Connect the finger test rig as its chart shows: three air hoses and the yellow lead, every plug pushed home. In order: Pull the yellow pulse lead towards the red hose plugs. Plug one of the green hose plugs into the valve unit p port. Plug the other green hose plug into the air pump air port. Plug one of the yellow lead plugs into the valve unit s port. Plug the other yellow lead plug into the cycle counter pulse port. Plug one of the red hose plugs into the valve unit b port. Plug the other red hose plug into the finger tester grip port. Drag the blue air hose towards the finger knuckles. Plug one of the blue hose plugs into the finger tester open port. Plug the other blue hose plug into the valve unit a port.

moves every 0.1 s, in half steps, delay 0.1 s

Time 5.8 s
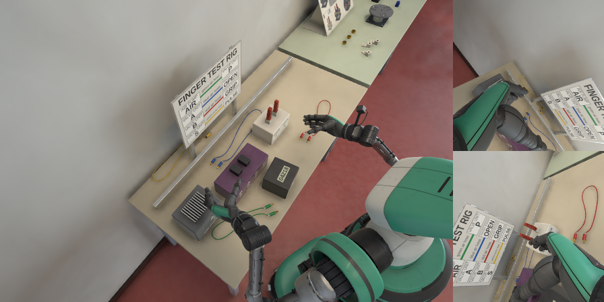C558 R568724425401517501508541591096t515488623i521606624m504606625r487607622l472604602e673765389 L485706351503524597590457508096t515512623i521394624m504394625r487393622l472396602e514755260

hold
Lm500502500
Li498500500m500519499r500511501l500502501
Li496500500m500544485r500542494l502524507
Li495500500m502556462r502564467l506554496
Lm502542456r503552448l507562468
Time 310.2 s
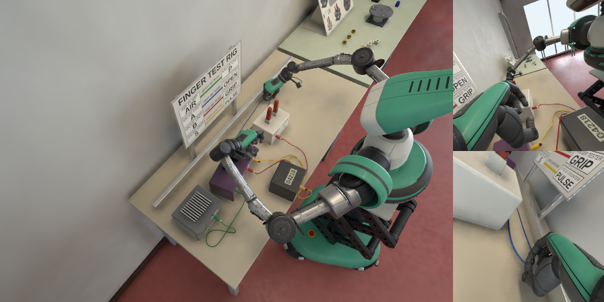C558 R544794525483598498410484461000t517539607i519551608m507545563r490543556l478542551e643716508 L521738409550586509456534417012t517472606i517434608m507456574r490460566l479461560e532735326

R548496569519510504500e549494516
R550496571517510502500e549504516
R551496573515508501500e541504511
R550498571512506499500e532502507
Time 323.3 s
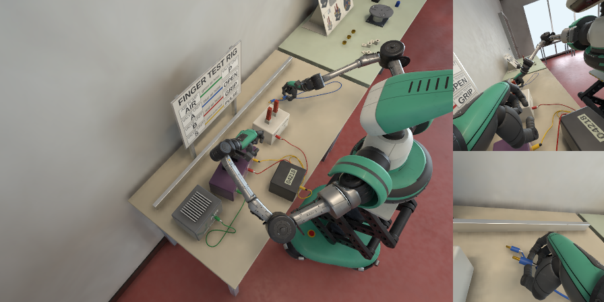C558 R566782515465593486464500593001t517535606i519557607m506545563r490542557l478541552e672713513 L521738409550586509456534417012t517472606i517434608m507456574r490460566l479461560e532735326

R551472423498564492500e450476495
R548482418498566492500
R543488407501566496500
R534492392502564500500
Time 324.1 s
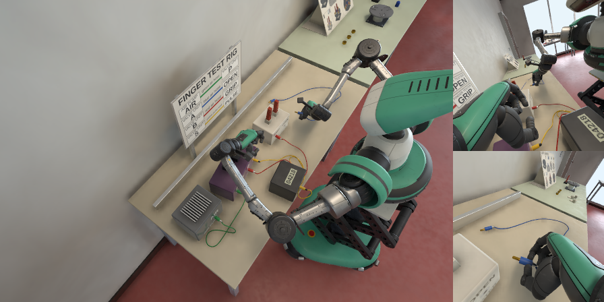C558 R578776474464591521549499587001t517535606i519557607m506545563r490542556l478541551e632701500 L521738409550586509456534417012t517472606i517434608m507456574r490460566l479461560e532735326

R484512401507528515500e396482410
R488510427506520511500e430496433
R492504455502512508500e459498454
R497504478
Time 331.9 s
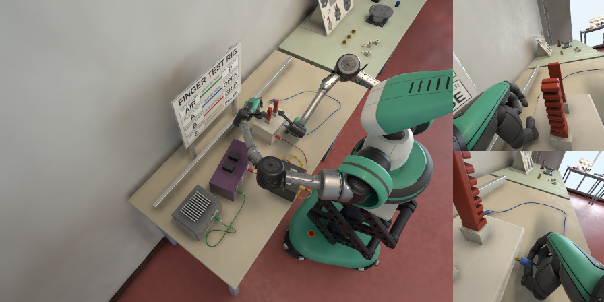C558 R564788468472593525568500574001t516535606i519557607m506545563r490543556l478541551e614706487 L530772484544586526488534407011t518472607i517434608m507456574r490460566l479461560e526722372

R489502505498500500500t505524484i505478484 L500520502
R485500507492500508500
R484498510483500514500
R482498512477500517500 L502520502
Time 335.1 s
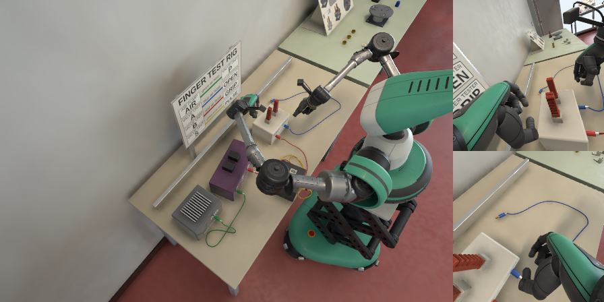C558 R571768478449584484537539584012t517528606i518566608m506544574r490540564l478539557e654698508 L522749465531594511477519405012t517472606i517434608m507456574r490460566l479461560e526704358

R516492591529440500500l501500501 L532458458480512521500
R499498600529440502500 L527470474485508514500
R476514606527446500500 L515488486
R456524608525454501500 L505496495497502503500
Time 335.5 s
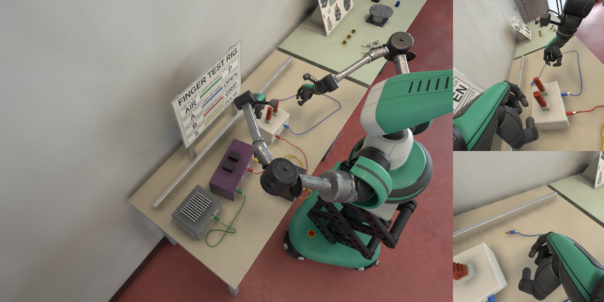C558 R574766499458588479491519598012t517528606i518566608m506544574r490540566l479539559e676703511 L526739454517599495467501405012t517472606i517434608m507456574r490460566l479461560e529693353

R446530608522458499500e491512504
R443532607520460500500e477506505
R449534595517466502500
R457540577515472503500
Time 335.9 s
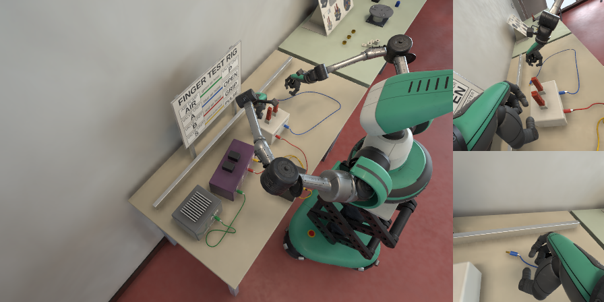C558 R563772521465591480462505592012t517528606i518566608m506544574r490540566l479539559e672706512 L526739454516599495467500406012t517472606i517434608m507456574r490460566l479461560e529693353

R473542547509484502500
R488540519504494501500
R496524501
R498508498
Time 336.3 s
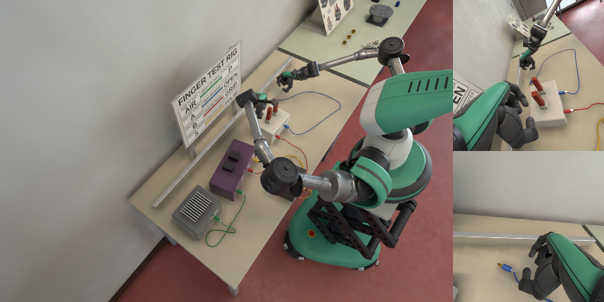C558 R559781529466592481452500588012t517528606i518566608m506544574r490540566l479539559e669709513 L527739454516599495467500406012t517472606i517434608m507456574r490460566l479461560e529693353

hold
hold
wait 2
R493510495
R486520491
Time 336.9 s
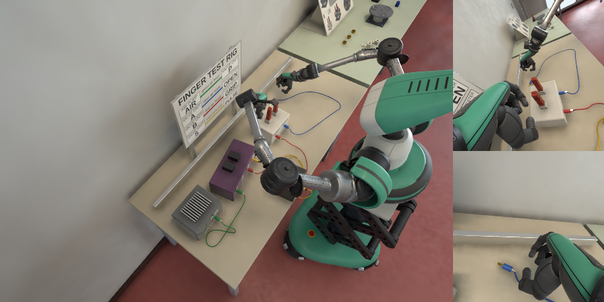C558 R559781529466592482453500588012t517528606i518566608m506544574r490540566l479539559e668709513 L527739454516599495467500406012t517472606i517434608m507456574r490460566l479461560e529693353

R474532483502500498500
R465538479503502495500
R467544481503502493500
R477544487503502493500
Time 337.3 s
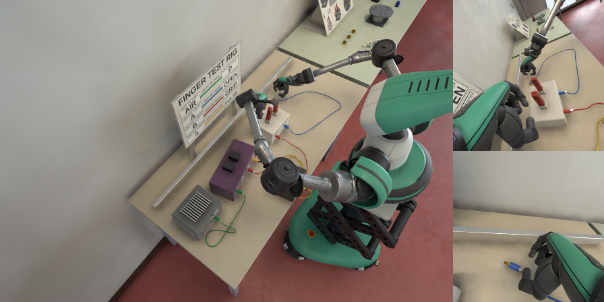C558 R553788525468593483453500588012t517528606i518566608m506544574r490540566l479539559e659712512 L527739454516599495467500406012t517472606i517434608m507456574r490460566l479461560e529693353

R488538492
R495528497e483508498
R500516498
R500504500
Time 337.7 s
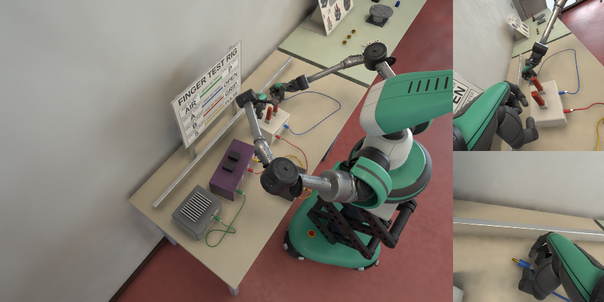C558 R551796524470594484454500589012t517528606i518566608m506544574r490540566l479539559e654714512 L527739454516599495467500406012t517472606i517434608m507456574r490460566l479461560e529693353

hold
hold
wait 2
R500504500
R500508500
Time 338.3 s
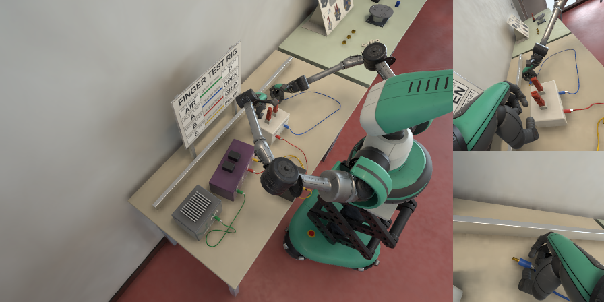C558 R551796524470594484454500589012t517528606i518566608m506544574r490540566l479539559e654714512 L527739454516599495467500406012t517472606i517434608m507456574r490460566l479461560e529693353

R500512500
R500512502
R500512500
R500510500
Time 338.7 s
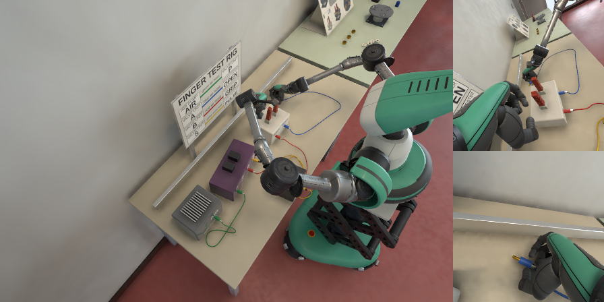C558 R551799525470594484454500589012t517528606i518566608m506544574r490540566l479539559e654715512 L527739454516599495467500406012t517472606i517434608m507456574r490460566l479461560e529693353

R500506500
R500498500
Rt500500501
hold
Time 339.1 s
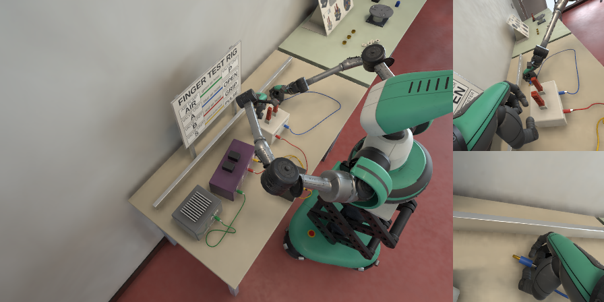C558 R551799524470594484454500589011t517528606i518566608m506544574r490540566l479539559e654716512 L527739454516599495467500406012t517472606i517434608m507456574r490460566l479461560e529693353

hold
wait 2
Rt500505500i500495500
hold
Ri501495500
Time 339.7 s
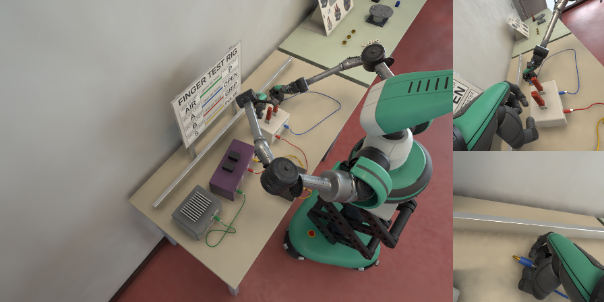C558 R551799524470594484454500589008t518530607i518564608m506544574r490540566l479539559e654715512 L527739454516599495467500406012t517472606i517434608m507456574r490460566l479461560e529693353

Ri501495500
Rt500501500i501495500
Rt500499500i500499500
R502502500t500500498i500498498m500500499
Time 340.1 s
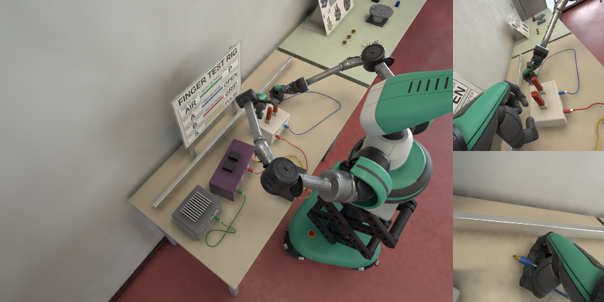C558 R551799525470594484454500589003t518533607i519559608m506544574r490540566l479539559e654715512 L527739454516599495467500406012t517472606i517434608m507456574r490460566l479461560e529693353

Rt501504497i501496497m500500497r500500498l500500498
Rt501507496i501494496r500500497
R500502500m500500497l501500497
Rt500507497i501493497m500500497r500500497
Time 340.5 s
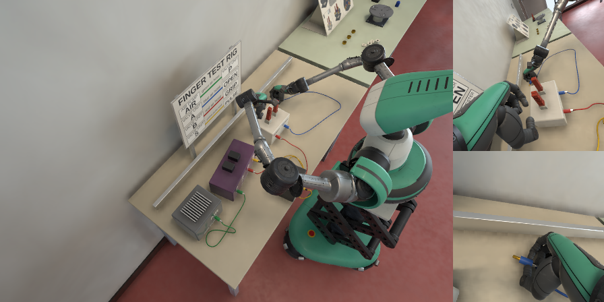C558 R551799524470594484454500589002t518534605i519558607m506544572r490540563l479539557e654716512 L527739454516599495467500406012t517472606i517434608m507456574r490460566l479461560e529693353

Rt500506498i501493498m500500497r500500497l501501498
R500502500m500500497l500500498
Rm500500497r500500497l500500498
hold
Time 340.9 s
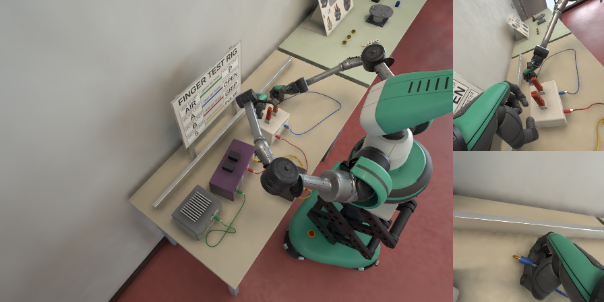C558 R551799524470594484454500589001t518534605i518558607m507544568r490540561l479540555e654716512 L527739454516599495467500406012t517472606i517434608m507456574r490460566l479461560e529693353

Rm500500497r500501497l500501498
hold
hold
R500490500t501510495i502490494m500501498r499501499l500501499
R500476498t501511495i502489494l500501499
